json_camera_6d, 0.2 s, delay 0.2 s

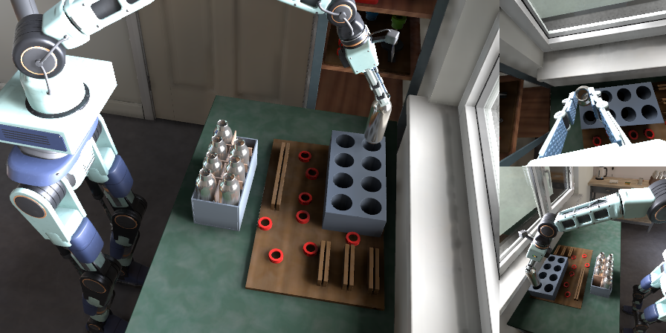R 335 -186 1282, 49 59 64, -4 75 -66, 28. Base. Camera 1101, 1 -66 -75
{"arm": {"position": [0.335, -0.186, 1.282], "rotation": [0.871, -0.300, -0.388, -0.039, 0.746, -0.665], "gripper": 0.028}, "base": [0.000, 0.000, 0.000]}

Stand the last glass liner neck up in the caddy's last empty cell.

{"arm": {"position": [0.282, -0.230, 1.226], "rotation": [0.872, -0.299, -0.388, -0.040, 0.746, -0.665], "gripper": 0.020}, "base": [0.000, 0.000, 0.000]}
